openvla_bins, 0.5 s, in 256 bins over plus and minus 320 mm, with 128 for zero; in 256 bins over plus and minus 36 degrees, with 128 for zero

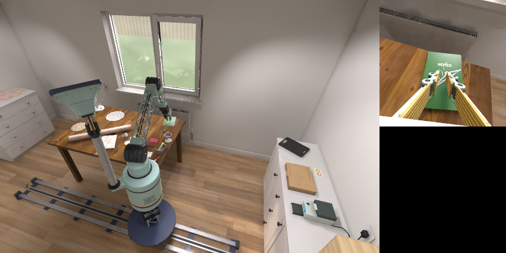R -272 -96 2445, 7 36 93, 99 8 -10, 24. Base. Camera 1438, 0 -80 -60

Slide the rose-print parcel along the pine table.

118 116 112 127 125 126 93 128 128 128
